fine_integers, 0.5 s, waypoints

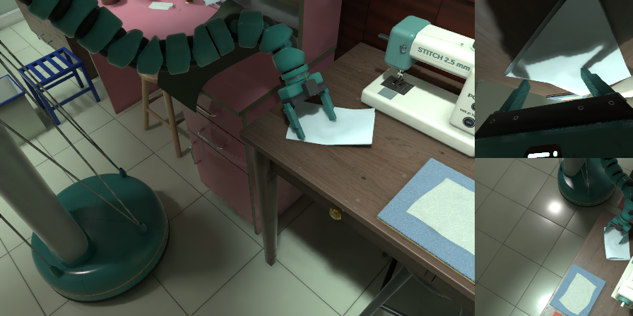R 525 -668 780, -13 -64 -76, 99 -12 -7, 100. Camera -72 -1095 1488, 40 52 -75, 72 -68 -9
52472,-66850,77992,19377,17560,-7767,10047

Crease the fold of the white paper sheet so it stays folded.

49775,-66548,77375,19375,17299,-7208,10580
